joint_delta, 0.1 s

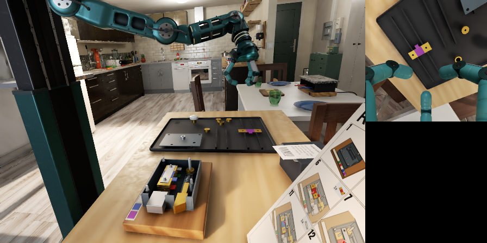R joints -25 64 37 -39 -90 -108, 656 191 1007, 0 0 -100, -63 78 0, 46, tips 0 -32 136, 27 15 136, -27 16 136. Torso joints 703. Base. Camera 698 -647 1154, -32 89 -33, 95 32 -7

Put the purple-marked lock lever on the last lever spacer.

R500501504500497497500t500500500i500500499m500499500 T475
